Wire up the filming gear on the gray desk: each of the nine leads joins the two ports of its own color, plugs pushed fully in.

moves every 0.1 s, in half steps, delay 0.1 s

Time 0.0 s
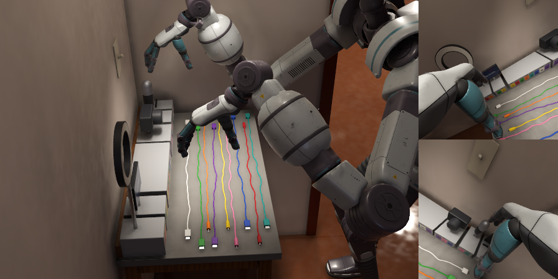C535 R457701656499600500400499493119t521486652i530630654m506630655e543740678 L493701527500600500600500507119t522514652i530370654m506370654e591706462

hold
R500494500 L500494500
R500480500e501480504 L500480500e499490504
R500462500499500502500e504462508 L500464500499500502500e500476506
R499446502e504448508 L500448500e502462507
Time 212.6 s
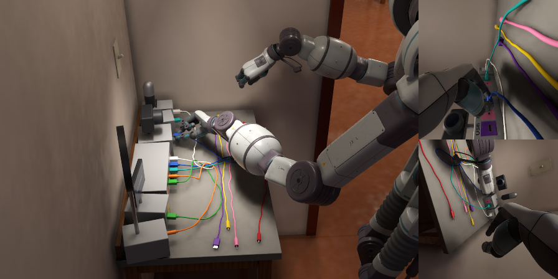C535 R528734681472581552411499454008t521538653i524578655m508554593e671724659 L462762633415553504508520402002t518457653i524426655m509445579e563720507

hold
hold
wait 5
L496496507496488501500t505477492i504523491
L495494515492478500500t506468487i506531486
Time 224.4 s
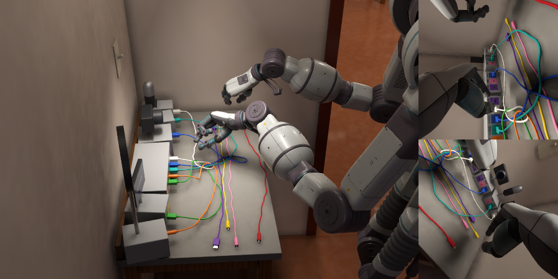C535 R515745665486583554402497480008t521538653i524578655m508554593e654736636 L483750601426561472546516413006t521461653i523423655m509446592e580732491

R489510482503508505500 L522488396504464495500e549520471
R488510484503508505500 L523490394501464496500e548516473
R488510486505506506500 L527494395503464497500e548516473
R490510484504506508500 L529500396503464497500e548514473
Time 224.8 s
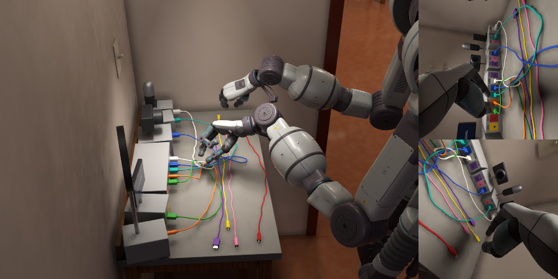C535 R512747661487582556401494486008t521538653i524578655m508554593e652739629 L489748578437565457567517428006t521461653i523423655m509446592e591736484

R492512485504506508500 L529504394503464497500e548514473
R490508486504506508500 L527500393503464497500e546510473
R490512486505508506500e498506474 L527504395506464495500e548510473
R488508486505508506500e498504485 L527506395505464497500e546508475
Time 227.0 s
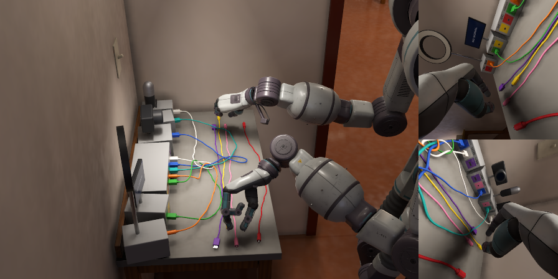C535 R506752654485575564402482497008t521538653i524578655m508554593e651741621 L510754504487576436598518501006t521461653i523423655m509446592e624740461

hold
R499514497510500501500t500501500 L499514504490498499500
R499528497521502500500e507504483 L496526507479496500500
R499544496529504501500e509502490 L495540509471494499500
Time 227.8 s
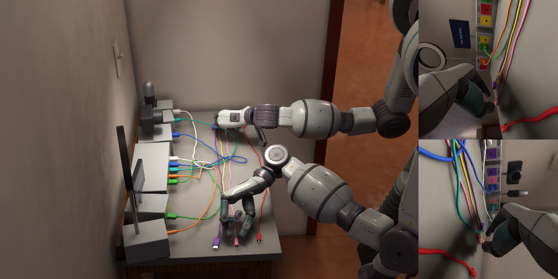C535 R506763654487556582402482497007t521539653i524577655m508554593e653741619 L509764505492555417598518502006t521461653i523423655m509446592e619741467

R507520498504506499500e499500504 L502522501
R508508500500508500500e495498509 L500512500
R510508501500510500500e492498504 L502510501
R508512502500510500500e494500498 L500512500
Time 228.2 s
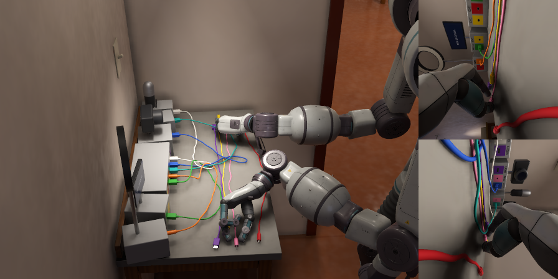C535 R508767654492552585402483501006t521539653i524577655m508554593e652741619 L509768506492552415598518502006t521461653i523423655m509446592e618741469

R504514499 L500512500
L500512500
Rt504498501 Lt505502501
Rt505499501i500497499 Lt506501501i500502500
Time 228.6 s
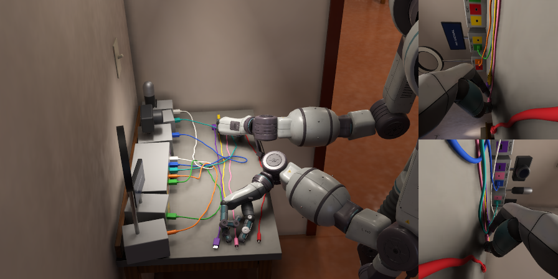C535 R509768654495552585402482505004t517542652i524578655m508554593e652741618 L509769506493552415598517502005t516459652i523423655m509446592e618741470

Rt504503501i500493500 L499504496t506497501i501506500
Ri501494500
Rt504504501i500499500 Lt505496501i501507500
Rt504505500i500501499 Lt505495500i501508499
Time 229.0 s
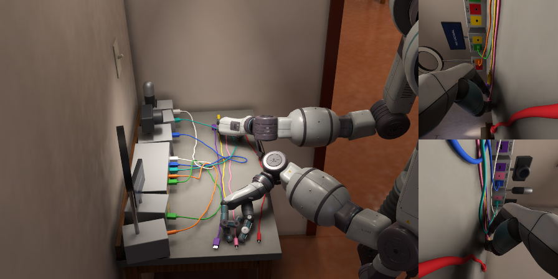C535 R509768654495552585402483505001t517543653i524574656m508554593e652741618 L509769506492552415598517502001t516458653i524425656m509446592e618741470

Rt504506500 Lt505495500i501509499
Rt504506500
Rt504502500i500498500 Li501508497
Rt505505499i501494499m500500498 Lt505493498i502510496m500500497
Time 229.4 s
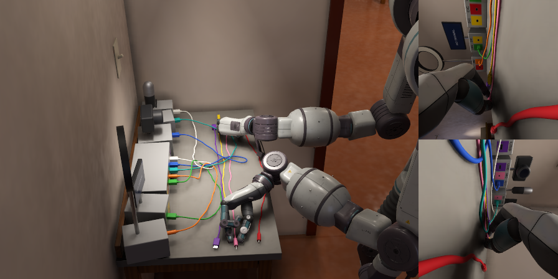C535 R509768654495552585402483505000t517547654i524576655m508555593e652742618 L509769506492552415598518502000t517456653i524428657m509446592e618741470

Rt505509497i502490497m500499496 Lt505490497i502513495m500501496
Rt505511497i502488497 Lm500500496
Rm500500496 Lm500500496
Rm500500496 Lm500500496
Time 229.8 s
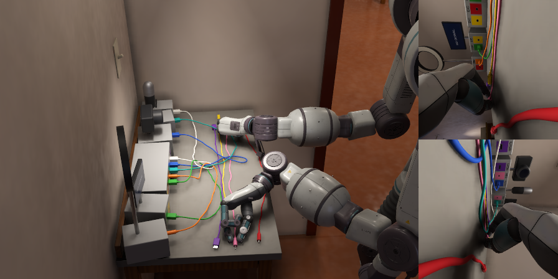C535 R509768654495552585402482505000t518548653i524574655m508554590e652741618 L509769506492552415598518502000t518454653i524429656m509446588e618741470

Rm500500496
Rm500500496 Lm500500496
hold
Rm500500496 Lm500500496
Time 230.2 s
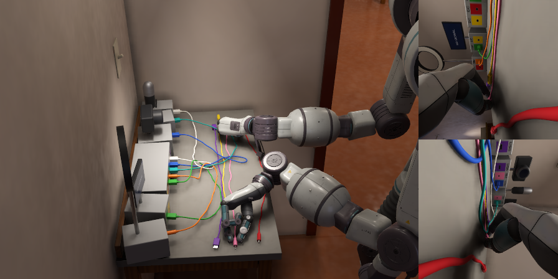C535 R509768654495552585402482505000t518548653i524574655m508554584e652741619 L509769506492552415598518502000t518454653i524429656m509446583e618741470

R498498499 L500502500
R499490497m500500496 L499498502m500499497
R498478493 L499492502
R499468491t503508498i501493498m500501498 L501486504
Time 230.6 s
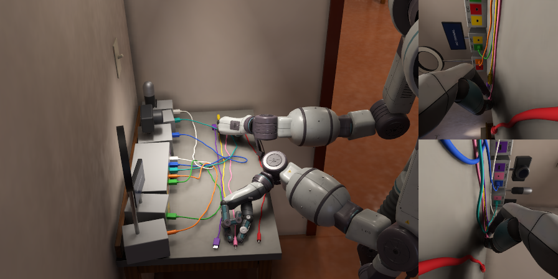C535 R509767654495552585402483505000t519548653i524573655m508554580e652742618 L509768506492552415598518502000t518455653i524430655m509445580e618741470

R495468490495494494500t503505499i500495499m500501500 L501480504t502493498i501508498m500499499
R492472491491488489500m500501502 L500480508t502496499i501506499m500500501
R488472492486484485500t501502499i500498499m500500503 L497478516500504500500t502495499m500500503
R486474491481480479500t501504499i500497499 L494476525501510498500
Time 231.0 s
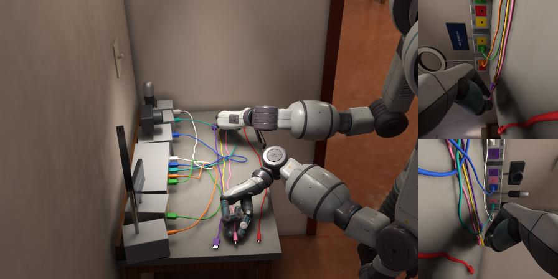C535 R507760651492556583401488499000t521551653i524569654m509555580e651741620 L509764507492552415598518502000t519456653i524430656m509445579e617741470

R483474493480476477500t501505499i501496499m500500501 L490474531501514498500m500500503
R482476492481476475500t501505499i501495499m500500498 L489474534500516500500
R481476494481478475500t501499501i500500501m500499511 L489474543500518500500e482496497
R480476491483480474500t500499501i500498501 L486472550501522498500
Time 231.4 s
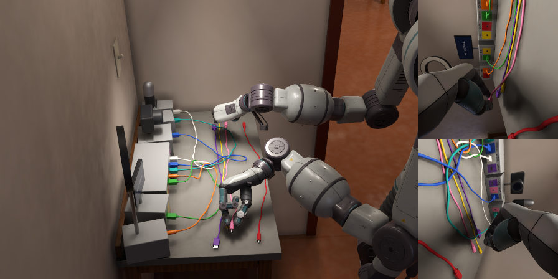C535 R503755649490567573402503483000t521552653i525569654m509555581e645738630 L507758515483552416598517491000t519456653i524430656m509445583e616741471

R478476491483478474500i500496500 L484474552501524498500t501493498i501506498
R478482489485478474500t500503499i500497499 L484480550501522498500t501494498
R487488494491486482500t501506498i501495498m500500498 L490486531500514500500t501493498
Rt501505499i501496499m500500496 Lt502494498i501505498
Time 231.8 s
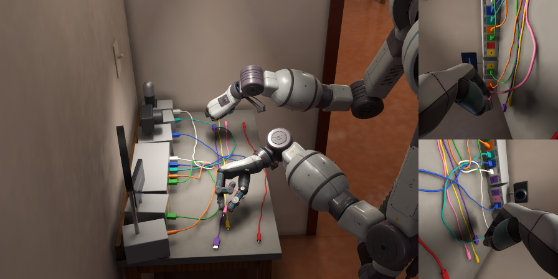C535 R499751647491576565407518467000t521551654i525568655m508554593e635733640 L503753525471552420596516476000t518456653i525430656m509445583e611740471

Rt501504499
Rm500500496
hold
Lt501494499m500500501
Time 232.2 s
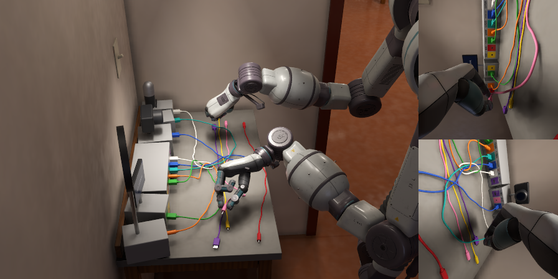C535 R499750646492576564408519466000t521551654i525567655m509554587e633732641 L503753526470553420595516475000t518456653i525430655m509445583e611740471

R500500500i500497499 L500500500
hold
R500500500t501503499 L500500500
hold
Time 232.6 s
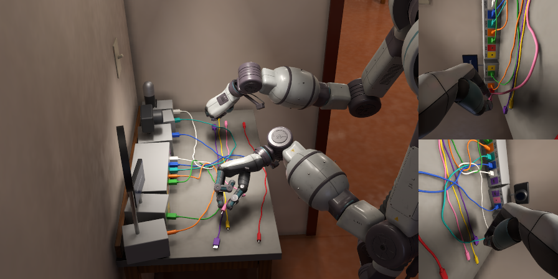C535 R499750647492577564408519466000t521551654i525568655m509554586e633732641 L503753526470553420595516475000t518456653i525430655m509445584e611740471

Ri501497499
Rt501503498m500500499
hold
R503500503499502502500
R506498508498506508500i500498499
R511496518498514514500t500503499i500499499
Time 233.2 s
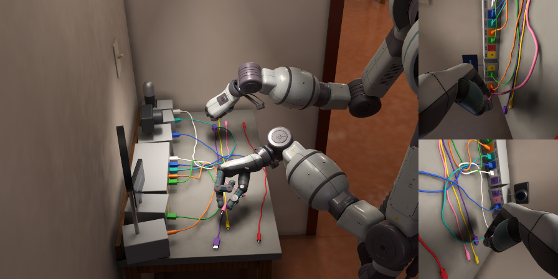C535 R499750647492577564408519467000t521550653i525567655m509554586e633733641 L503753526470553420595516475000t518456653i525430655m509445584e611740471

R517494526496520520500t500499500i500502500m500500503
R520496529495522523500t500494500i499504500m500500506
R520498531497524524500t500491500i499507500m500500507
R520506531499524525500t500494500i499504500
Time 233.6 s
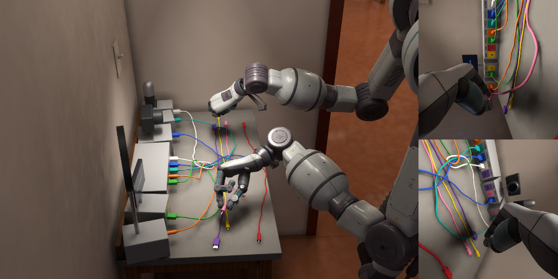C535 R502749652490578562402505479000t521549653i525569655m509554589e640735637 L503753526470553420595516475000t518456653i525430655m509445584e611740471

R520512529500524525500t500494500i499505500
R519514527501522523500
R513512519503516518500t501496500i500504500
R507508511503510509500i500502500
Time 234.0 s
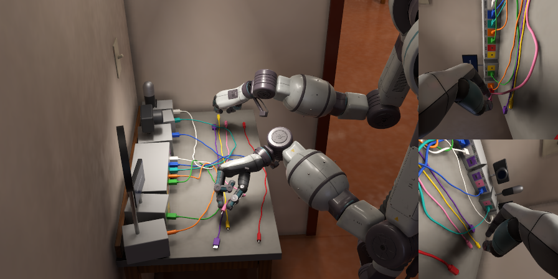C535 R506751658488577563401487496004t521541653i524575655m509554593e649739629 L503753526470553420595516475000t518456653i525430655m509445584e611740471

R503506503
hold
Rt500500501
hold
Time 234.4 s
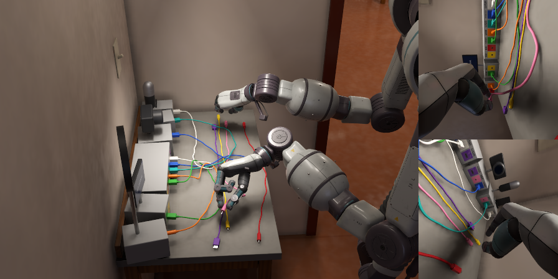C535 R507752660487576564401483500007t522539653i524577655m509554593e651740626 L503753526470553420595516475000t518456653i525430655m509445584e611740471

R500506500506500502500
R499518497514502502500t500501500
R499534496523504501500
R497544495530506499500e505506472
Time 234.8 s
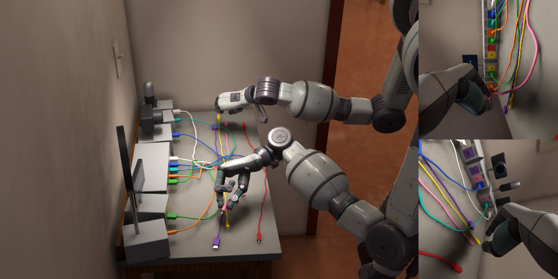C535 R507754660487572568402482500007t521539653i524577655m509554593e652740624 L503753526470553420595516475000t518456653i525430655m509445584e611740471

R497546495532506499500e502502494
R499546496531506501500e501500503
R501540496523504501500
R503526499510504501500
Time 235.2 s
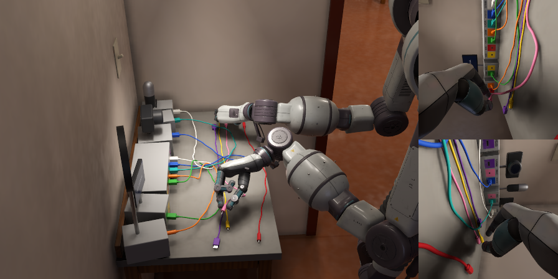C535 R507763660491556582402482501006t521539653i524577655m509554593e652741622 L503753526470553420595516475000t518456653i525430655m509445584e611740471

R504516499502506501500
R509514499500508500500e496500499
R509510499500508500500e494498511
R504512501500506500500e494496519
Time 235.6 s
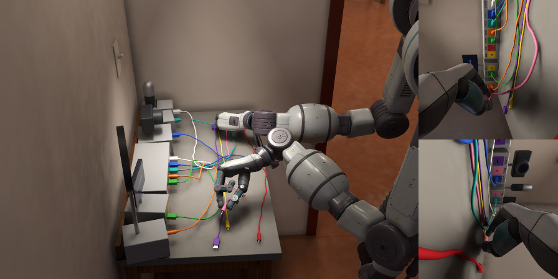C535 R508767659495552585402482505006t521539653i524577655m509554593e651741620 L503753526470553420595516475000t518456653i525430655m509445584e611740471

R502512501e495496515
Re498498508
R501506503
Rt505498501
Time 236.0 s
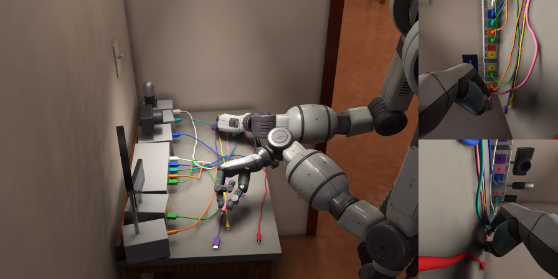C535 R509768659497552586402482507005t518541653i524577655m509554593e651740622 L503753526470553420595516475000t518456653i525430655m509445584e611740471

Rt504502501i500497500
Rt504503501i500496500
Rt503504500i500495500
Rt504505500i501495500
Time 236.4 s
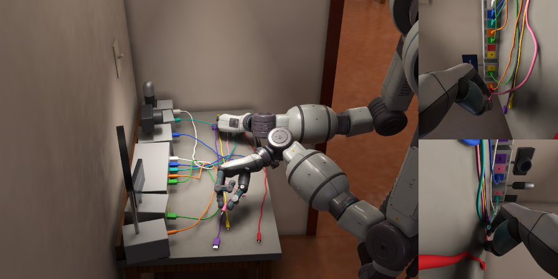C535 R509768659497552585402482507001t518543653i524575655m509554593e651741622 L503753526470553420595516475000t518456653i525430655m509445584e611740471

R499504502500500500500t504505500i501495500
Rt504500500i500499500
Rt504505499i501494499m500500499
R499504502t504509498i501490497m500500496
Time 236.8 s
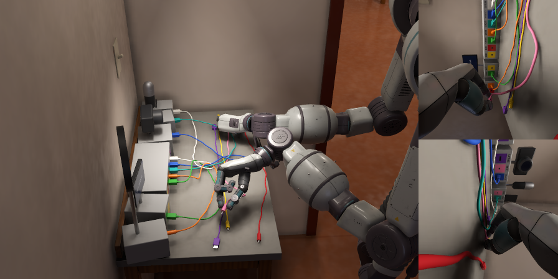C535 R509768659497552586402482507000t518545653i524572656m509554593e651741622 L503753526470553420595516475000t518456653i525430655m509445584e611740471

Rt505511497i502488496
Rm500500496
Rm500500496
Rm500500496
